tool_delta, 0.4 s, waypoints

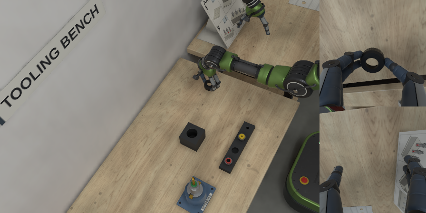R 279 1233 1227, 0 100 0, -84 0 54, 126, tips 0 -75 146, 12 74 147, -12 74 147. L 38 1281 945, 5 100 -7, -62 9 78, 43, tips 0 31 145, 12 -29 147, -12 -30 146. Base. Camera 1373, -13 83 54, 99 15 0

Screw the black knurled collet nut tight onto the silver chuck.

R500500499 L601410460500498478485t500483496i500514497m500515497 B500500500
